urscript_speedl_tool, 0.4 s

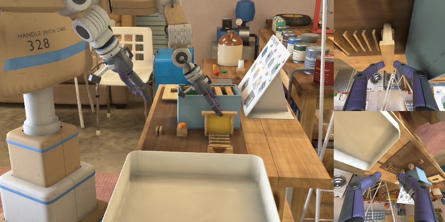R -70 344 1039, 46 84 29, -53 0 85, 37, tips 0 -27 146, 0 26 146. L 182 505 1333, 57 82 -5, 9 0 100, 18, tips 0 17 146, 0 -18 147. Base. Camera 608, 0 35 94, 100 0 0

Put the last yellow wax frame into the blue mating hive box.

speedl(in_tool([0.000, 0.000, 0.000, 0.00, 0.00, 0.00]), a=5) # right
rq_move(181) # right
set_thumb([0.000, 0.000, 0.000]) # right
set_index([0.000, 0.000, 0.000]) # right
speedl(in_tool([-0.044, -0.001, -0.064, 0.00, 0.00, 0.00]), a=5) # left
rq_move(251) # left
set_thumb([0.000, -0.007, -0.002]) # left
set_index([0.000, 0.012, -0.006]) # left
set_base([0.000, 0.000, 0.000])
